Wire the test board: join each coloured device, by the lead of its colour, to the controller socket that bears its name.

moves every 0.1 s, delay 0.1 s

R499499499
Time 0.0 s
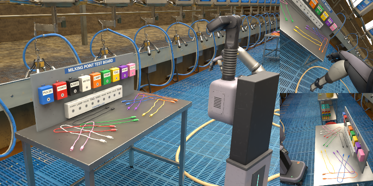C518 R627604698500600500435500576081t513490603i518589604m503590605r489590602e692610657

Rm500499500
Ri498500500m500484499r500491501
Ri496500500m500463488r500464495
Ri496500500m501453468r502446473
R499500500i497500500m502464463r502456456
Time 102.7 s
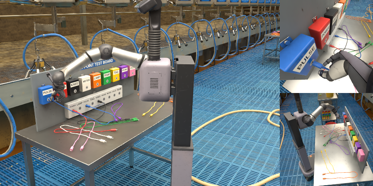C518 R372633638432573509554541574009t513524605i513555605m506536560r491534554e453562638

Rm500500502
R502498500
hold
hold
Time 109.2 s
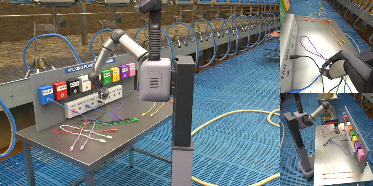C518 R440651701470587539595528513000t513532603i514543604m505536562r492534555e470545677

R539521560496516496500t501506498i501495498m500500497
R539524559496516497500t500497501i499503501m500500497r500500498
R536527553496516497500t500495502i499508502m500499503r500500503
R530530544497515498500i499507502m500500504
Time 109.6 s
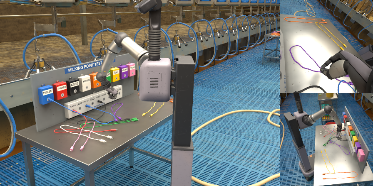C518 R455659723482590539597524491000t513532603i514543604m505537558r492534552e476554692

R519529529498512498500
R510525514499508499500
R503516504
hold
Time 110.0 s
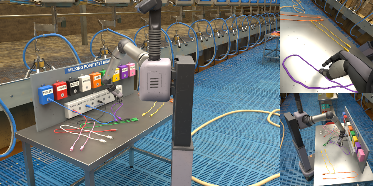C518 R462670733489592538595521477001t513529604i514549605m505537562r491534555e477564698

hold
Rt500501500
hold
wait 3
R499499498
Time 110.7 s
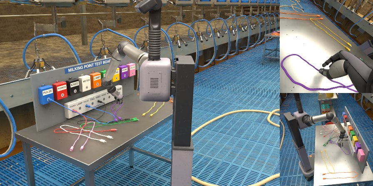C518 R462671733489592538595521477001t513530604i514549605m505537562r491534555e476564698

hold
hold
hold
hold
R500501501498500496500t500504500i500496500
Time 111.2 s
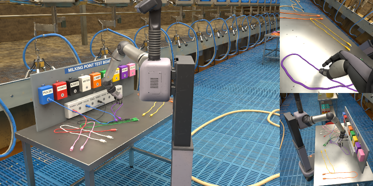C518 R461671733489592538595521477001t513530604i514549605m505537562r491534555e476565698

R500504503497500492500
R500508504497500489500t500504500i500495500
R500511504497500488500t500504500i501495499
R500515503497500489500t500501499i501498499
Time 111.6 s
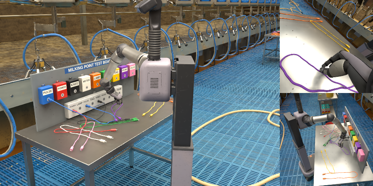C518 R461674734500594535597509476000t513534604i514545606m505537562r491534555e473572698

R500517503498500491500t500506498i501493498m500500499r500500499
R500517501499500494500t500505498i500495498m500500497r500500497
R499516501t500504499i500495499
Rm500500497
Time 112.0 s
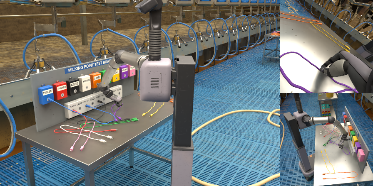C518 R462681735508594533597500476000t513535604i514544606m505537559r492534553e470581697

R502504500m500500498r500501498
R511500504t501506498i501494498
R520501511t501509497i502492497m500500498r500501498
R528500517m500500497r500500498e511494509
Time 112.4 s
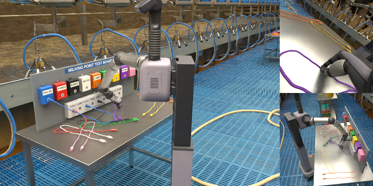C518 R464681737508594533597500476000t513534604i514542605m505537557r491535551e472582698

R533500520r500500498
R536500521m500500498r500501498
R536500521m500501498r500501498
R536500521
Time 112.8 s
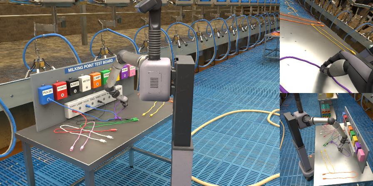C518 R478681745508594533597500476000t514534604i516542605m505537554r491536548e477580702

R536500521m500501498
R536500521
R536500521
R536500521
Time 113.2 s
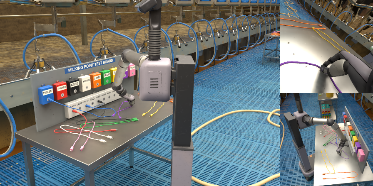C518 R490681753508594533597500476000t514534604i516542605m505538552r491536548e484579707

R535500520r500500499
R531500518
R525498515
R516492509e507496503
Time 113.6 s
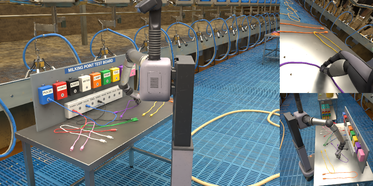C518 R500681759508594533597500476000t513534604i516542605m505538552r491536547e490579710

R507484504i500492497e503488500
R501475500e501480498
R500471499e502475496
R500473499
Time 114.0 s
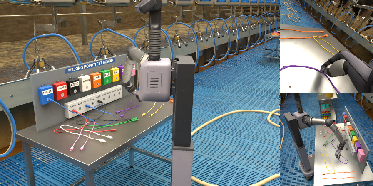C518 R502672760508594533597500476000t511535604i514542605m505538552r491536547e491573710

R500479499
R500488499
hold
Rt502505498i501495498
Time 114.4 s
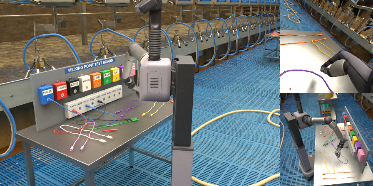C518 R502668760508594533597500476000t511535604i514542605m505538552r491536547e492568709

Rt502504499i501497499m500499502r500500502
Rt501504499m500499503r500499503
R500498498500499500500t501503499i501497499m500499503
R497495495501494500500t501497500i500504501m500500503r500499503
R494490491502487500500t501484500i499516501m500500505r500499504
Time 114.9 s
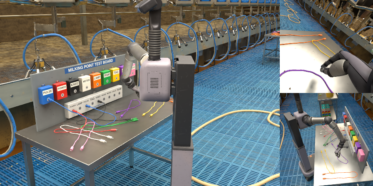C518 R501668759508594533598500478000t512534604i515544606m505537556r492535550e491567708

R490484486504477500500t501477500i498524500m500500505r500499505
R487478481505469500500t500479500i498521499m500500505r500499504
R484474478505463500500t500488500
R484474477506461501500
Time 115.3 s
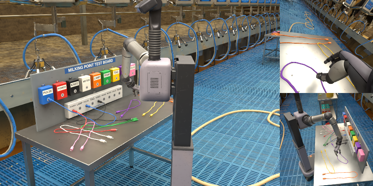C518 R496660753492591540598500519028t512511604i513568606m505537562r492533555e482556699

R486479479504466501500i500501500
R490485481502473501500e468494461
R492489484501477500500
R493490486502477501500t500501500
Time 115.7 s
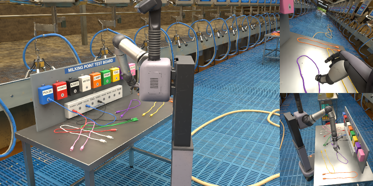C518 R491654747479590538586499552030t512510605i513568606m505537562r492533555e470551684

R489490484503470503500
R484491481503463504500
R480494478503458505500
R479499477503457506500
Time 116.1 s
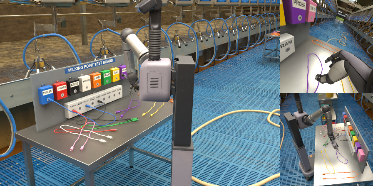C518 R487652741463588529560499580029t513511605i513568606m505537562r492533555e487543692

R479505476503457507500
R479510477502457507500
R480516477501457506500
R480520478500457506500
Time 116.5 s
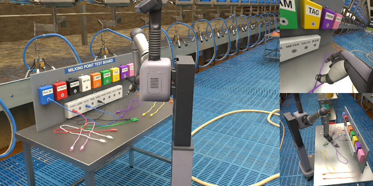C518 R478656732445583503505500600029t513511605i513568606m505537562r492533555e499546701

R480524478499457506500
R480527478499458506500
R481529479499461505500
R482529482498466504500
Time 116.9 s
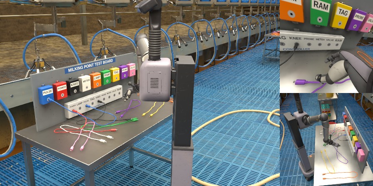C518 R471664725444580477461500592029t513511605i513568606m505537562r492533555e505558709

R486526486498476503500
R491522491499485502500
R495513495500492501500
hold
